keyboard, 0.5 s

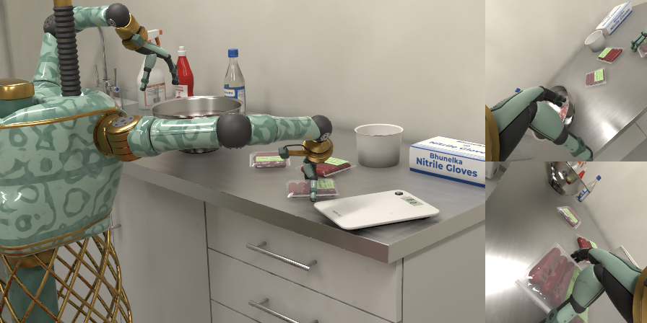R 132 582 1759, 0 100 3, 2 -3 100, 81, tips 13 -24 95, 18 103 96, 3 103 97. L -218 355 1957, 0 100 0, -75 0 -66, 81, tips 13 10 103, 18 -89 104, 3 -89 105. Camera 588, -1 28 96, 100 4 0

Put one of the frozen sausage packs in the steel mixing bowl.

R> a1 r1 thumb 0 2 1 index 0 -1 1 middle 0 -1 0
